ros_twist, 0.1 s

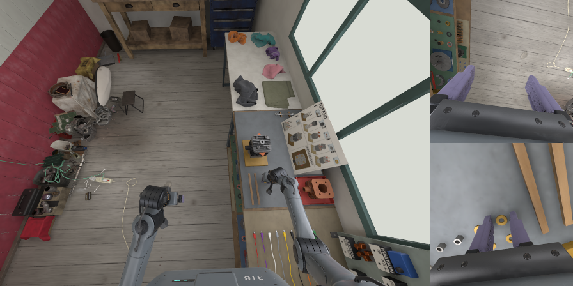R 363 -347 24, 0 0 -100, 25 97 0, 31. L 251 200 288, 0 0 -100, 0 100 0, 94. Base. Head -2 66. Camera 219 -2 1008, 40 -1 -92, -3 -100 0

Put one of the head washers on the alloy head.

right_twist: {linear: {x: 0.000, y: 0.000, z: 0.000}, angular: {x: 0.00, y: 0.00, z: 0.00}}
right_gripper: {position: 0.017}
left_twist: {linear: {x: 0.000, y: 0.000, z: 0.000}, angular: {x: 0.00, y: 0.00, z: 0.00}}
left_gripper: {position: 0.094}
cmd_vel: {linear: {x: 0.000, y: 0.000}, angular: {z: 0.00}}
head: {pan: 0.00, tilt: 0.00}
